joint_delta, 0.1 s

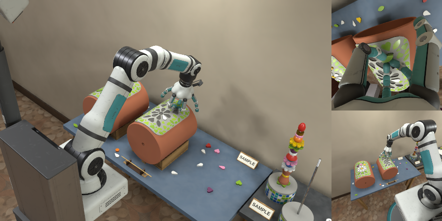R joints -2 37 83 14 60 154, 675 81 240, 0 21 -98, -93 -36 -8, 14, tips 0 -14 133, 89 -29 145, 9 13 133, -9 12 133, -89 -29 145. Torso joints 649. Base. Camera -457 -771 1298, 61 50 -61, 66 -75 4

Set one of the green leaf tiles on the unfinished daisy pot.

R500503499500498500486t500506495i500500500m499492495r502497498l500500500 B500500500
